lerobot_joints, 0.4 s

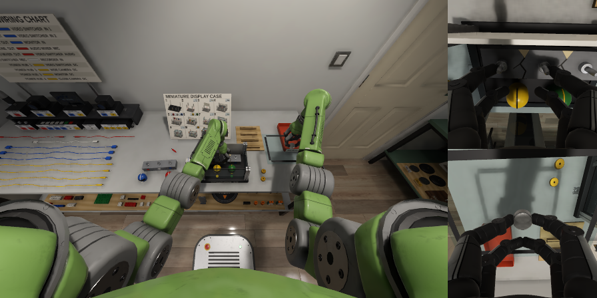R joints 17 12 62 36 57 -143 -50, 568 -346 222, 0 0 -100, 0 100 0, 20, tips 18 -17 145, 18 19 146, -18 5 141, -18 -4 141. L joints -20 10 56 24 145 109 -106, 555 29 85, 0 0 -100, 0 -100 0, 70, tips 18 44 147, 18 -42 147, -18 -28 146, -18 28 145. Torso joints 789. Base. Head 0 55. Camera 107 -2 825, 57 0 -82, 0 -100 0
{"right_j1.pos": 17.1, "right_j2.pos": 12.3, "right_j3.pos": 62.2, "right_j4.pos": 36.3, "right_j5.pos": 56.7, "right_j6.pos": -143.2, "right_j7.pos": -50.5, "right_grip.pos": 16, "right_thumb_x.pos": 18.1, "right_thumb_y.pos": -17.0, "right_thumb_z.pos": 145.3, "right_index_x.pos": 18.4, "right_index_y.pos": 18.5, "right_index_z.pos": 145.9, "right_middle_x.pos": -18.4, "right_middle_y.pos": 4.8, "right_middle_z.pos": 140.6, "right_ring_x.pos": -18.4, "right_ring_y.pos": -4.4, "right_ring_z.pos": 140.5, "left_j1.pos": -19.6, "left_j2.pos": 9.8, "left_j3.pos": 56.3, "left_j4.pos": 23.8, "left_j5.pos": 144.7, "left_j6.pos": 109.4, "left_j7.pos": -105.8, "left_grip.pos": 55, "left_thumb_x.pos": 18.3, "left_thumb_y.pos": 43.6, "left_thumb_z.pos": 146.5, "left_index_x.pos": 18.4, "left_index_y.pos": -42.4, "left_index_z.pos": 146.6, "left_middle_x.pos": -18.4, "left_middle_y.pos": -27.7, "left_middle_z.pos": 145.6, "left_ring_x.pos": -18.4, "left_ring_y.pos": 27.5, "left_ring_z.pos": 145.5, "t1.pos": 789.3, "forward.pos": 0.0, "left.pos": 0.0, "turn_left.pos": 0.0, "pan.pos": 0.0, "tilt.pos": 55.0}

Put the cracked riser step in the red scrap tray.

{"right_j1.pos": 17.1, "right_j2.pos": 12.3, "right_j3.pos": 62.5, "right_j4.pos": 36.2, "right_j5.pos": 56.9, "right_j6.pos": -143.5, "right_j7.pos": -50.3, "right_grip.pos": 4, "right_thumb_x.pos": 18.1, "right_thumb_y.pos": 17.5, "right_thumb_z.pos": 124.3, "right_index_x.pos": 19.4, "right_index_y.pos": -31.4, "right_index_z.pos": 108.9, "right_middle_x.pos": -18.4, "right_middle_y.pos": -27.7, "right_middle_z.pos": 116.5, "right_ring_x.pos": -18.4, "right_ring_y.pos": 28.2, "right_ring_z.pos": 116.4, "left_j1.pos": -19.6, "left_j2.pos": 9.2, "left_j3.pos": 58.1, "left_j4.pos": 23.8, "left_j5.pos": 143.9, "left_j6.pos": 111.1, "left_j7.pos": -106.7, "left_grip.pos": 42, "left_thumb_x.pos": 18.3, "left_thumb_y.pos": 19.5, "left_thumb_z.pos": 142.3, "left_index_x.pos": 18.4, "left_index_y.pos": -9.9, "left_index_z.pos": 139.4, "left_middle_x.pos": -18.4, "left_middle_y.pos": -6.8, "left_middle_z.pos": 139.4, "left_ring_x.pos": -18.4, "left_ring_y.pos": 6.7, "left_ring_z.pos": 139.2, "t1.pos": 789.5, "forward.pos": 0.0, "left.pos": 0.0, "turn_left.pos": 0.0, "pan.pos": -0.2, "tilt.pos": 55.0}
